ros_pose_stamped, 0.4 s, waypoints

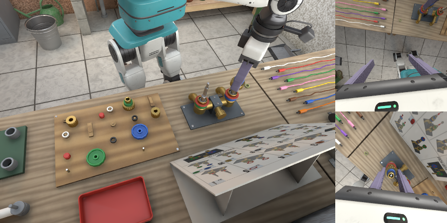R 567 -19 986, 0 0 -100, 41 -91 0, 42. L 341 228 1179, 0 0 -100, 0 -100 0, 128. Base. Camera 771 -459 1429, -43 36 -83, 57 82 6
right_pose: {position: {x: 0.5665, y: -0.0195, z: 0.9865}, orientation: {x: -0.978, y: -0.207, z: 0.002, w: 0.000}}
right_gripper: {position: 0.0424}
left_pose: {position: {x: 0.3414, y: 0.2284, z: 1.1787}, orientation: {x: 1.000, y: 0.000, z: 0.000, w: 0.001}}
left_gripper: {position: 0.1280}
base: {forward: 0.0000, left: 0.0000, turn_left: 0.000}

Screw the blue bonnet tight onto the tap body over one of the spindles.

right_pose: {position: {x: 0.5668, y: -0.0195, z: 0.9597}, orientation: {x: -0.978, y: -0.207, z: 0.001, w: 0.001}}
right_gripper: {position: 0.0323}
left_pose: {position: {x: 0.3414, y: 0.2285, z: 1.1789}, orientation: {x: 1.000, y: 0.000, z: 0.000, w: 0.000}}
